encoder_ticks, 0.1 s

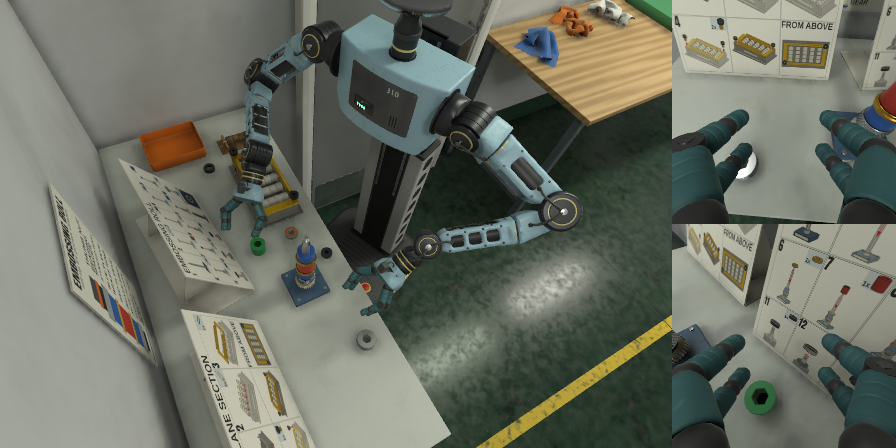R joints 11 48 -41 117 17 -39 122, 517 -137 886, 74 38 -56, 46 -89 0, 70, tips 19 -43 131, 19 43 131, -19 43 131, -19 -43 131. L joints -13 75 -23 130 5 -31 152, 467 248 908, 78 -27 -56, -31 -95 1, 64, tips 19 41 131, 19 -40 131, -19 -40 131, -19 40 131. Torso joints 730. Base. Camera 872 422 1893, -46 -31 -83, -64 76 7
2176,2597,1584,3379,2240,1610,3435,70,19,-43,131,19,43,131,-19,43,131,-19,-43,131,1905,2904,1783,3524,2104,1700,3782,64,19,41,131,19,-40,131,-19,-40,131,-19,40,131,730,0,0,2048

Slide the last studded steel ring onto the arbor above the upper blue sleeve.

2175,2596,1584,3378,2238,1610,3436,70,19,-44,131,19,43,131,-19,42,131,-19,-43,131,1856,2769,1844,3461,2056,1621,3770,65,19,40,131,19,-40,131,-19,-40,131,-19,41,131,731,0,0,2048
